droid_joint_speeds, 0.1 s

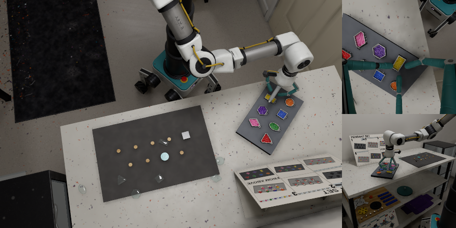R joints 42 10 -69 79 34 -93 -36, 563 -14 31, 8 -14 -99, -11 98 -14, 33, tips 0 -23 168, 20 11 167, -20 12 168. Torso joints 533. Base. Camera 544 -661 1242, -21 22 -95, 74 67 -1

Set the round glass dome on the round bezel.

[0.04, 0.03, 0.06, 0.15, 0.04, -0.16, 0.02, 0.81, 0.000, 0.000, 0.000, 0.000, 0.000, 0.000, 0.000, 0.000, 0.000, 0.000, 0.000, 0.000, 0.00]
